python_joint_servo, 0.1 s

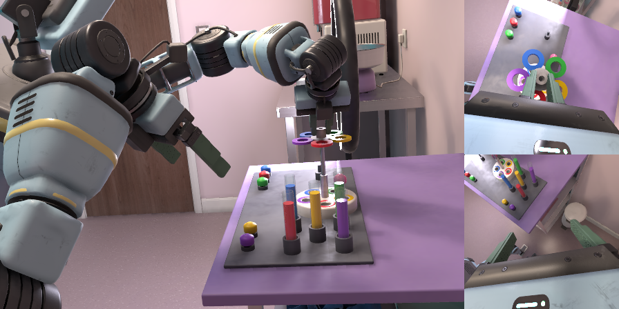R joints 98 44 -32 131 -91 99 27, 428 -153 277, 39 47 -79, 77 -64 0, 110. L joints 138 29 -112 74 -93 111 135, 586 330 198, -9 58 -81, 99 15 0, 21. Torso joints 403. Camera 641 -867 482, -21 94 -26, 98 19 -11
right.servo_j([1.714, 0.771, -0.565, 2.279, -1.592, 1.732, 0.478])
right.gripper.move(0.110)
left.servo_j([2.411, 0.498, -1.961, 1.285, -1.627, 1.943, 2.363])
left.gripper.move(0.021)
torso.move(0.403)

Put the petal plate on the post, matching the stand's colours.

right.servo_j([1.719, 0.770, -0.563, 2.277, -1.589, 1.734, 0.478])
left.servo_j([2.428, 0.481, -2.065, 1.307, -1.570, 1.853, 2.399])
left.gripper.move(0.015)
torso.move(0.402)
